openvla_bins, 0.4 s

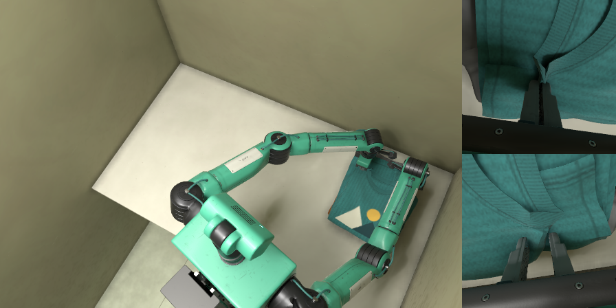R 725 151 1759, 27 47 84, 49 -82 30, 26. L 555 53 1829, 9 50 86, -51 77 -39, 2. Base. Camera 1792, -13 -43 -89

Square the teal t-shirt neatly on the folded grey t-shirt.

129 127 129 127 127 128 38 128 128 128 128 128 128 0 128 128 128
